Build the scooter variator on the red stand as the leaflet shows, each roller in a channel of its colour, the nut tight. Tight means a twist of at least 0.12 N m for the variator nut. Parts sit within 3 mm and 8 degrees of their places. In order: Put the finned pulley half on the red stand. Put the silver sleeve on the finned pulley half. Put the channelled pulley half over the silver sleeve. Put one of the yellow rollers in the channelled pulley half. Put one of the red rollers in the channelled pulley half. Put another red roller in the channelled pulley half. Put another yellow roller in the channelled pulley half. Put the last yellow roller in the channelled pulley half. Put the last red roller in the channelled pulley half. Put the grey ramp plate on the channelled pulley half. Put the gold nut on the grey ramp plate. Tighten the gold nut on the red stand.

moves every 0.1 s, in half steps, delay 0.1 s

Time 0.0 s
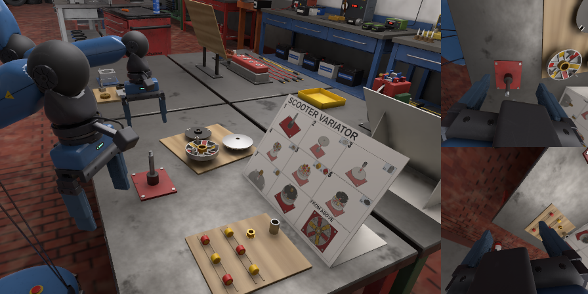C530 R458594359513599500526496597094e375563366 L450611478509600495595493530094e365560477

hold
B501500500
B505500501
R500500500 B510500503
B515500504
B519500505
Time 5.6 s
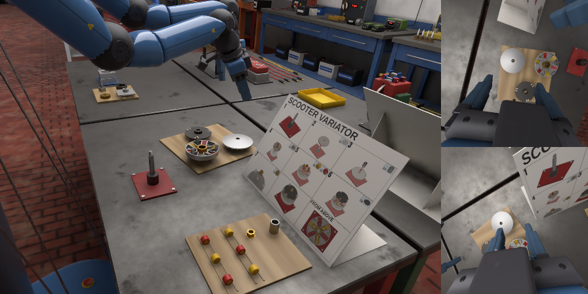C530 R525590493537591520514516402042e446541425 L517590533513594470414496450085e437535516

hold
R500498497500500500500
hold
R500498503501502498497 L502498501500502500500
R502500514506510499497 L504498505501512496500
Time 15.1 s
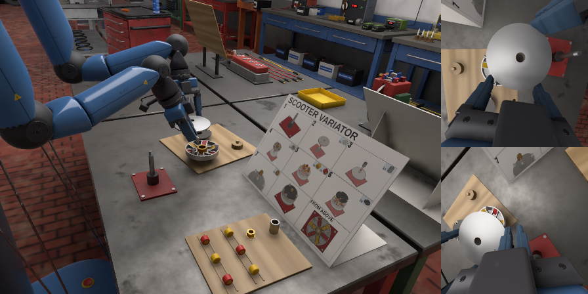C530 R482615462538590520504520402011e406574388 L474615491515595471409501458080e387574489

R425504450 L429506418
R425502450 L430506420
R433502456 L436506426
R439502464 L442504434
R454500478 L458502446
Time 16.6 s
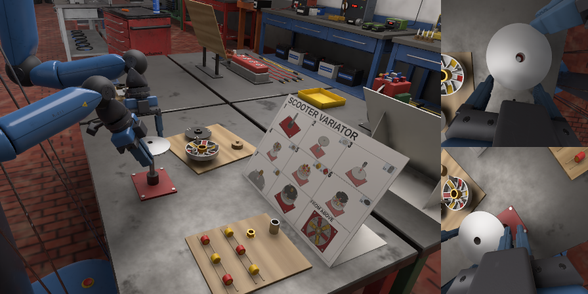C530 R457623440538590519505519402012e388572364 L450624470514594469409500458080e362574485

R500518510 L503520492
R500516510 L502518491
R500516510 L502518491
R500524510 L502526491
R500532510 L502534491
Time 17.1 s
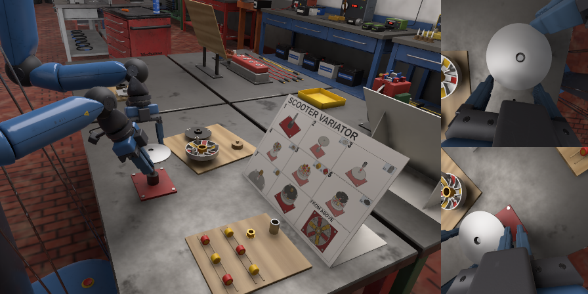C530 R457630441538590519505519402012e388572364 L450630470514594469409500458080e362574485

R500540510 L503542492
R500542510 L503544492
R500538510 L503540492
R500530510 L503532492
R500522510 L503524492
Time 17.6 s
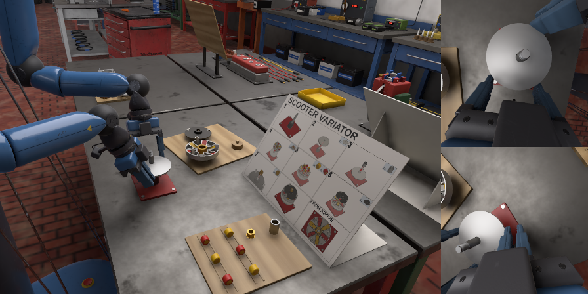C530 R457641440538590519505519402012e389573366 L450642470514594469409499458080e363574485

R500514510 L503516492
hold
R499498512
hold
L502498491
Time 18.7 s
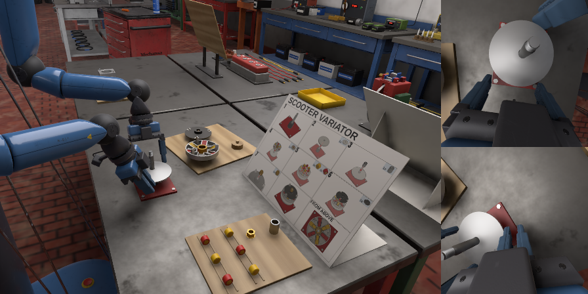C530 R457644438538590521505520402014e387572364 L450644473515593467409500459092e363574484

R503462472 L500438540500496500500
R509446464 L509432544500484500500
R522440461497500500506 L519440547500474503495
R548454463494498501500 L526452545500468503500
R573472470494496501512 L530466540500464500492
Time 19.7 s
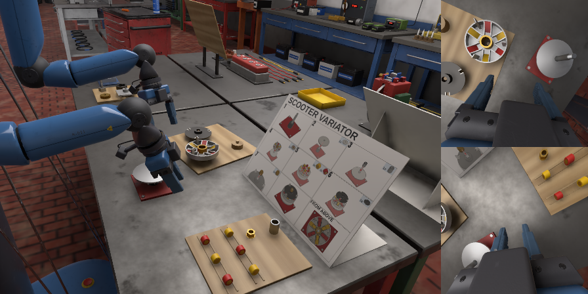C530 R485628422536592517510514402037e393574378 L461620496528594478439499420078e370575484

R585490477493496500505 L526472535500464500497
R585490477492496501500 L528472536500464500500
R585492477492498501506 L528472536500464500497
R585490477493496500500 L528472536502464501500
R585490477493496500505 L528472536502464501497
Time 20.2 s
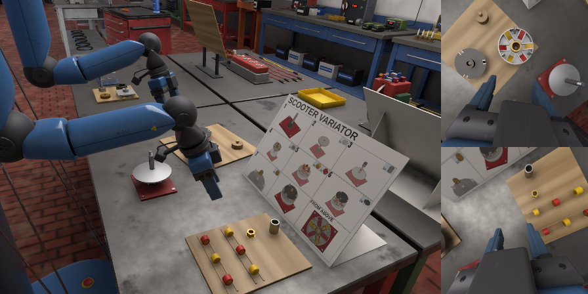C530 R509626416535593512514508401048e414574385 L469612506533594489471499404072e377575487

R585490477493496500500 L528472536501464498500
R585492477494496501507 L526472535500464500497
R583504477494496501500 L525472537500464500500
R576522480493496500500 L525472537502464501497
R555540487 L526472535502466501500
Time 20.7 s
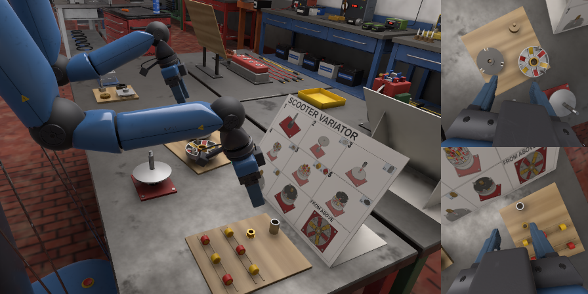C530 R532626409534594508518502402060e436567388 L476605516535594501506499400063e385574490

R532552494 L526472535500466500500
R512546497 L521476531500468500500
R501530498 L515480526500474500500
R497516500 L509488514500486500500
L502494504501496498497
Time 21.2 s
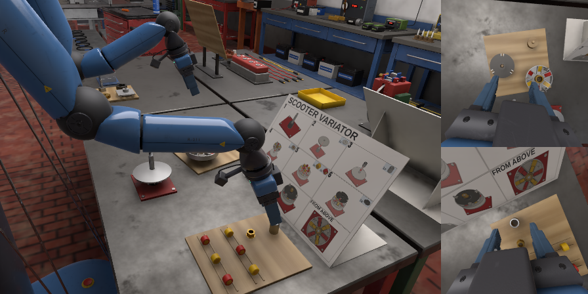C530 R539637408534594507519501402060e442564389 L482598524533594511534499406063e394572493

hold
hold
L500500500
hold
hold
R506516502499498502487
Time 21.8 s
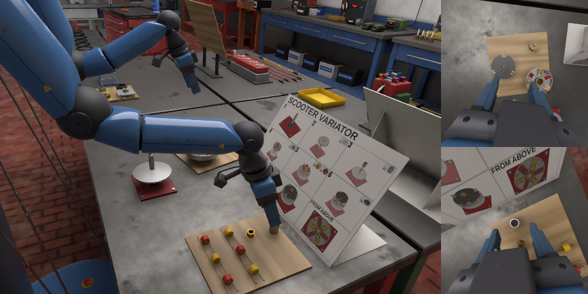C530 R539637408534594507519501402060e442564389 L482598525533594512534500406060e393572493

R513534502497498500481
R516540502
R514538501500500500485
R512528501
R506518502
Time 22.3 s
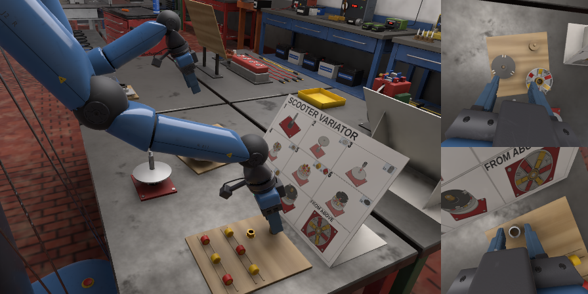C530 R543647408534594506520500402040e451558391 L483598525533594512534500406060e393572493

R502510501
hold
hold
R500500500500500500478
hold
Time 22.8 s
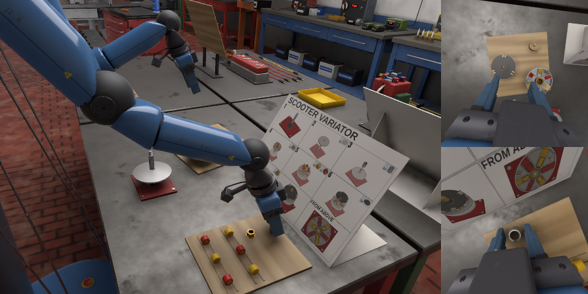C530 R543648408534594506520500402040e453557391 L482598525533594512534500406060e393572493

hold
hold
hold
hold
hold
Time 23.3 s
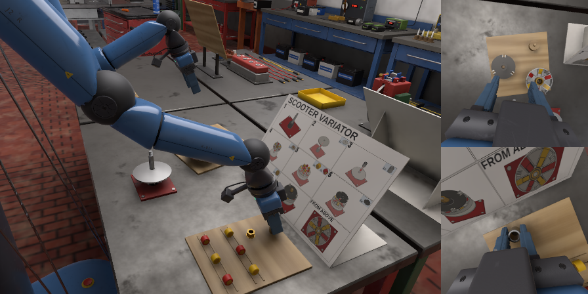C530 R543648409534594506520500402023e453557391 L482598525533594512534500406060e393572493

hold
R500500500500500500494
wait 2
R497480500
R496456502500498500500
R486432509500492500500
R469416517500486500500
R459410524500482500500
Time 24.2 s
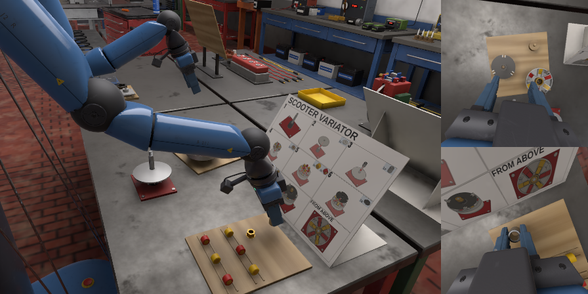C530 R541637410533594508524500403023e443564390 L483598525533594512534500406060e393572493

R453410529500478500500
R439424537499476502500
R426444544500478503500
R416466552502478501500
R409482554500478500500
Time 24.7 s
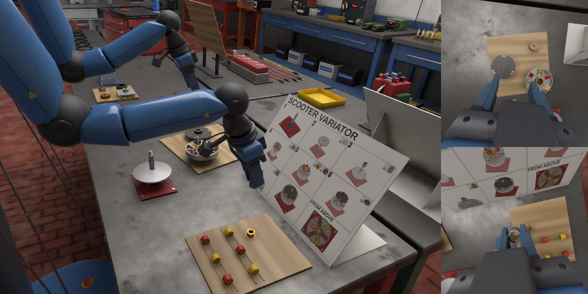C530 R526617418531594514541500409023e431569389 L482598525533594512534500406060e393572493

R405492556500478500500
R405496556500480500500
R405498556502480501500
R405498556502480501500
R405498556500480500500
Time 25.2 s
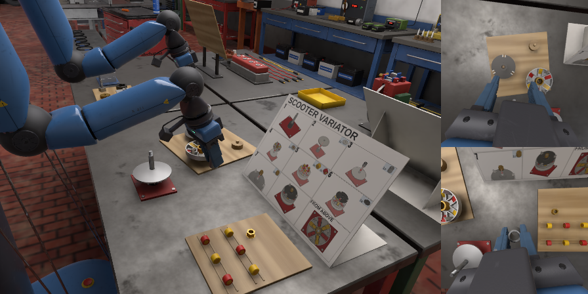C530 R498614435528594520559500420023e410574387 L482598525533594512534500406060e393572493

R405498556499478502500
R403496555500478503500
R403496555502480501500
R405498556502480501500
R410498552502480501500
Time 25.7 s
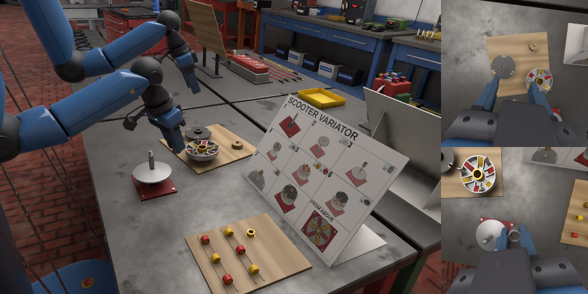C530 R471613450523594525574499432023e400575381 L482598525533594512534500406060e393572493

R425504543502484501500
R445512533502488501500
R470520520
R487526508500496500500
R496518502
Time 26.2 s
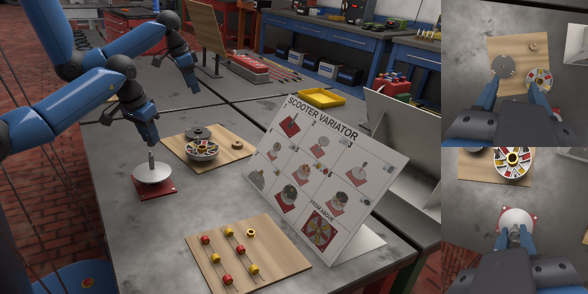C530 R456615459520594528581500441023e398575379 L482598525533594512534500406060e393572493

hold
hold
R498506499
R500516497
R500520497
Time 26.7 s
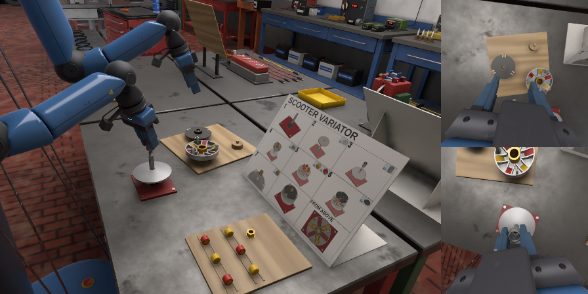C530 R456620459520594528581500442023e398575378 L482598525533594512534500406060e393572493

R498518499
R500516500
R500520500
R500528500
R500536500
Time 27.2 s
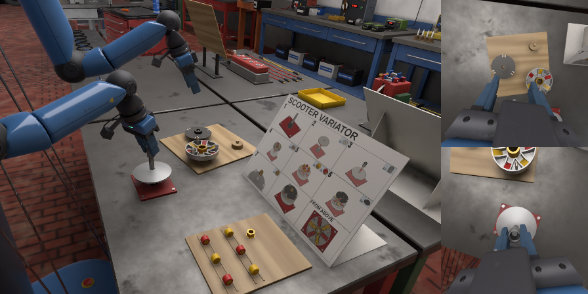C530 R456625459520594528581500442023e398575378 L482598525533594512534500406060e393572493

R500538500
R498538499
R498530499
R498518499
R500508500
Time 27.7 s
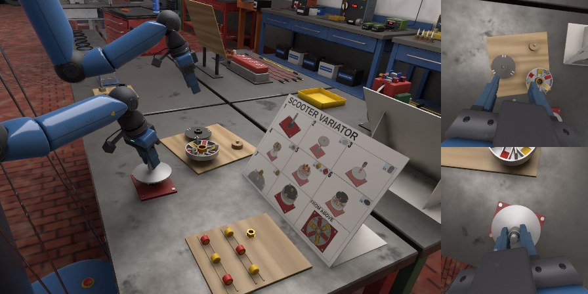C530 R456635459520594528581500442023e397575378 L482598525533594512534500406060e393572493

hold
hold
R500500500500500500517
hold
hold
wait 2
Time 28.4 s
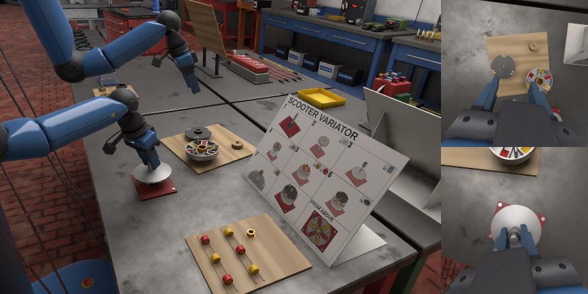C530 R456635459520594528581500442040e398575378 L482598525533594512534500406060e393572493

hold
R500486500 L502504491499502502500
R500464500 L507514478500506503500
R501442496 L515526461500510503500
R505422494500502500500 L520536445500512503500
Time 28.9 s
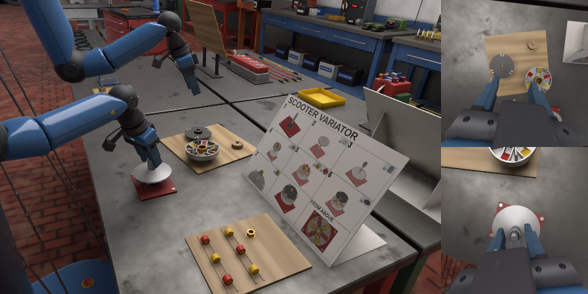C530 R456630459520594528581500442040e397575377 L484600521532594511531500405060e393572492

R522432474500506500500 L524544433499514504500
R548468441500510500500 L526548427499516504500
R564498418500514500500 L524552428498518503500
R571510413500514500500 L522560434498516503500
R570512415500514500500 L519566449499512502500
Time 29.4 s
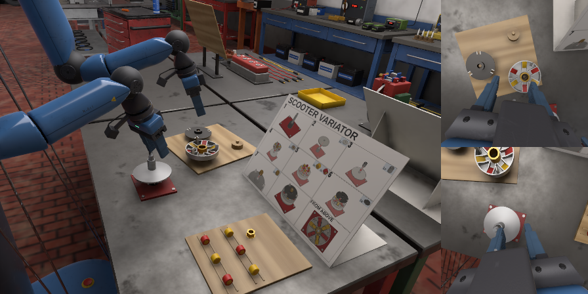C530 R467620445522594527576501435040e394575376 L490614502529595505517500401060e395572488

R568514414498516499500 L511568468499508502500
R570514415498516499500 L504558485
R570514415498514499500 L501542496
R570512415498516499503 L500526500
R570514415498516499500
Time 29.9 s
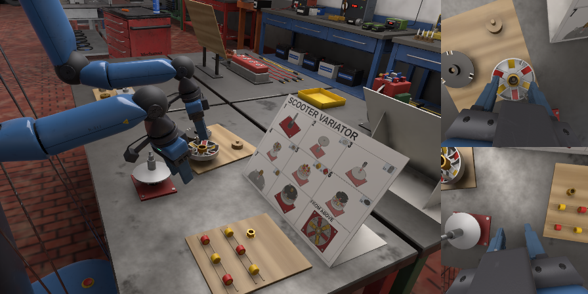C530 R486623421525594524566501425040e397575380 L492629496528596503512500401060e396572487

R571514413500516497500
R569514412498516499500
R569512412498514499500
R571512413498514499500
R571512413498516499500
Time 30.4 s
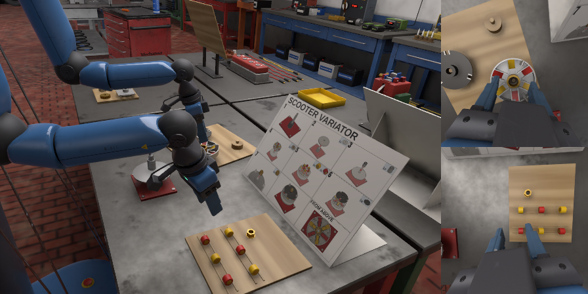C530 R505627397529594520555501417043e410574381 L492630496529596503512500401060e396572487

R571512413498516499500
R566522420498514499500
R559538432498512499500
R542544454500510500500
R523542480
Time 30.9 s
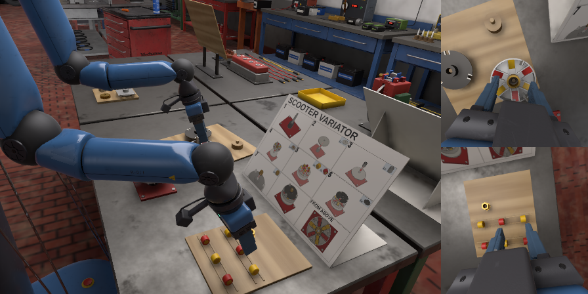C530 R522634376532593516544501410043e426571377 L492630496529596503512500401060e396572487

R508530496
R502512501
hold
hold
hold
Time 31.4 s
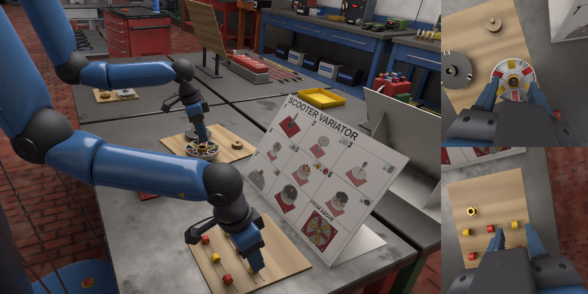C530 R524639375532593516543500410043e428570377 L492630496529596503512500401060e396572487

L501514498501502498491
L502530497501502498487
L501536498
L500534500
L499528502
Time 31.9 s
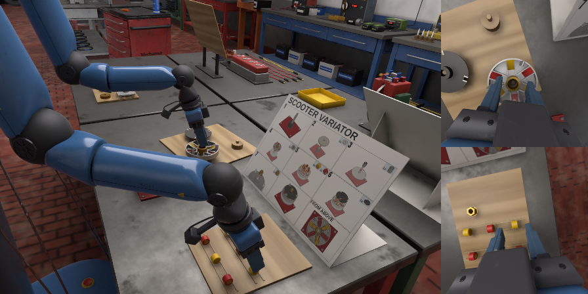C530 R524639375532593516543500410043e428570377 L493636496529596504511500401047e396572487

L499518502
L500508500
hold
L500500500
L500500500500500500478
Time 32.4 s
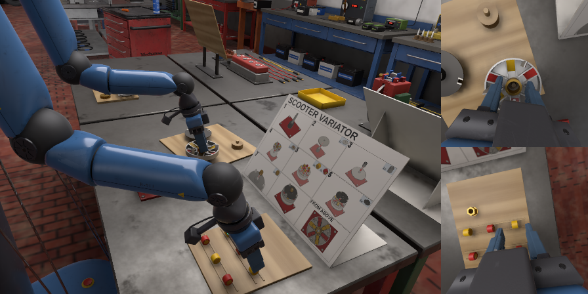C530 R524639375532594516543500410043e428570377 L493640496529596504511500401047e397572487

hold
L498502499
hold
hold
L500498500
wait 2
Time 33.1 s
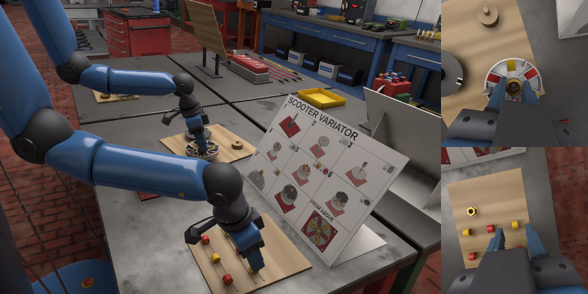C530 R524639375532594516543500410043e428570377 L493640496529596503511500401033e397572487

R498500499
hold
hold
L500496500
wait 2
L498476499
L497450498500502500500
L493426492500510500500
L486408485500516500500
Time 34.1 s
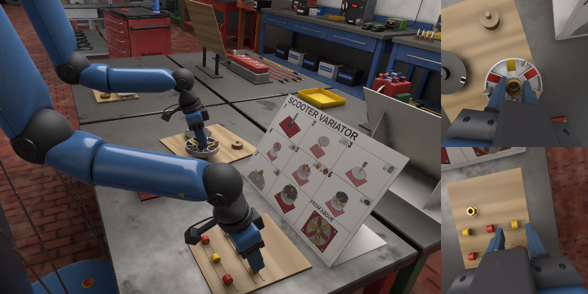C530 R524640375532594516543500410043e428570377 L492633495529596503509500400033e395572487

L475402473500520500500
L462410461500524500500
L446436442500524500500
L433462426500524500500
L425480420498524499500
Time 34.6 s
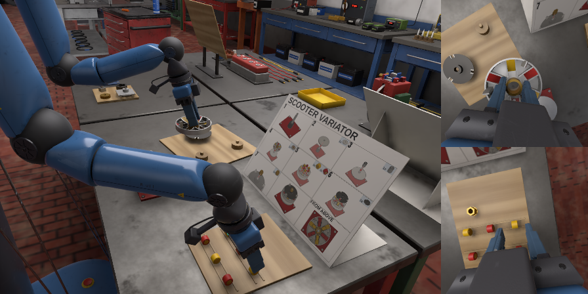C530 R524640375532594516543500410043e428570377 L484612486529596498491500400033e389574486

L422490418498522499500
L422494418500520500500
L424494422499520502500
L437500434499518502500
L455508451499514502500
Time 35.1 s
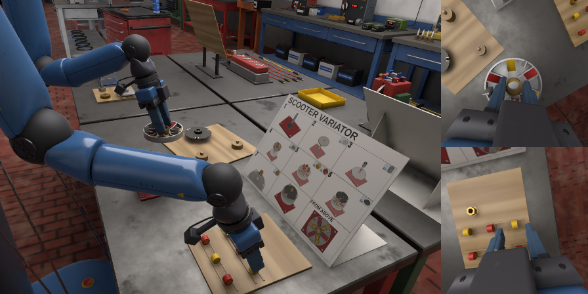C530 R524639374532593516543500410043e428570377 L461609463529595491470501405033e369575487

L473518472
L488524489500504500500
L495516496
hold
hold
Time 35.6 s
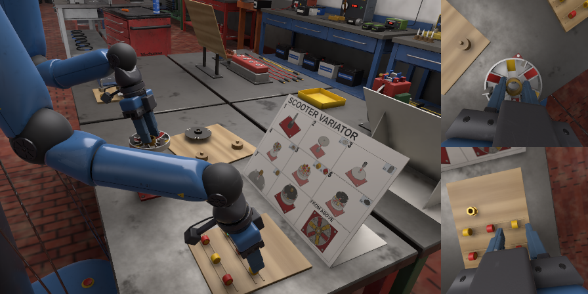C530 R524639375532594516543500410043e428570377 L456614458528596490464501407033e366574488

hold
R506512502500500497492 L501512498
R512526507500500497488 L501526498
R512528507 L500530500
R511524506500500500485 L500530500
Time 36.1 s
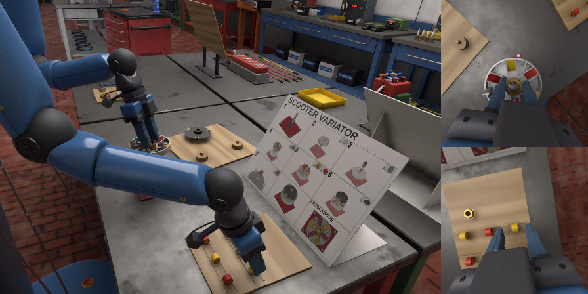C530 R526644375533593516543500410031e430570377 L457619457528596490464501407033e365574489

R509520504 L500526500
R506518502 L497520500
R502510501 L497514500
R500502500500500500482 L498512499
R500500500 L498516499
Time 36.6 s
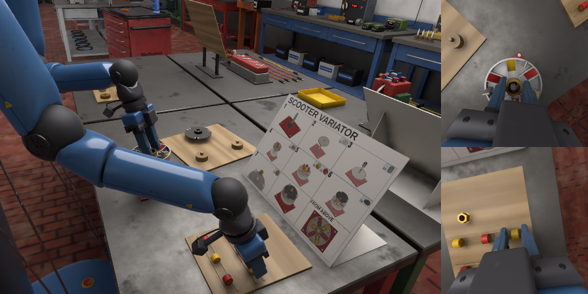C530 R528648376533593516543500410015e433568377 L457625457528596490464501407033e365574489

L499520502
L500520500
R500500500500500500496 L498520499
R498500499500500500505 L498516499
L500512500
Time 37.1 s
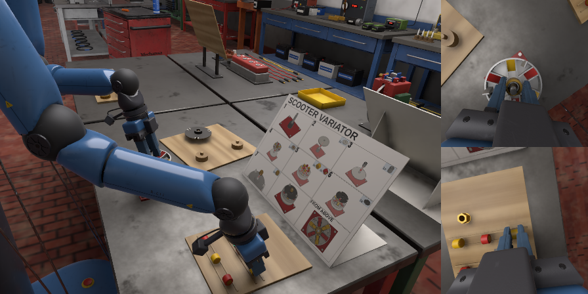C530 R528648376533593516543500410014e433568377 L456631457528596490464501407033e364574489

L500506500
R500500500
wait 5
L498500499
hold
hold
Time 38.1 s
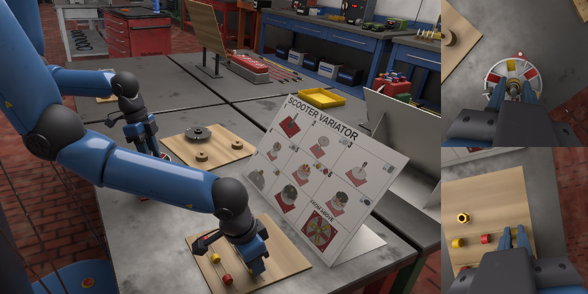C530 R528648376533593515543500410014e433568377 L457632457528595490464501407033e364574489

L500498500
hold
hold
hold
L500500500500500500513
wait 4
